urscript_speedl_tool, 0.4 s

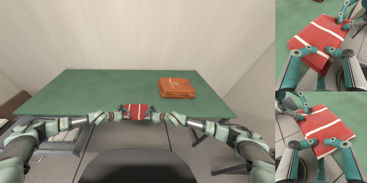R 66 635 412, -66 58 47, 73 39 56, 22, tips 0 -20 144, 16 9 143, -16 9 143. L -76 635 421, 67 58 46, 73 -39 -57, 26, tips 0 22 145, 18 -10 145, -18 -10 145. Base. Head 0 42. Camera 1463, 0 67 74, 100 0 0

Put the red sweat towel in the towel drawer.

speedl(in_tool([0.002, 0.002, -0.006, -0.03, -0.05, 0.04]), a=5) # right
rq_move(255) # right
set_thumb([0.000, 0.033, -0.016]) # right
set_index([-0.040, -0.023, -0.024]) # right
set_middle([0.040, -0.024, -0.024]) # right
speedl(in_tool([0.001, -0.003, -0.004, 0.03, -0.05, -0.05]), a=5) # left
rq_move(249) # left
set_thumb([0.000, -0.046, -0.022]) # left
set_index([-0.050, 0.028, -0.034]) # left
set_middle([0.052, 0.030, -0.034]) # left
set_base([0.000, 0.000, 0.000])
set_head([0.00, 0.00])
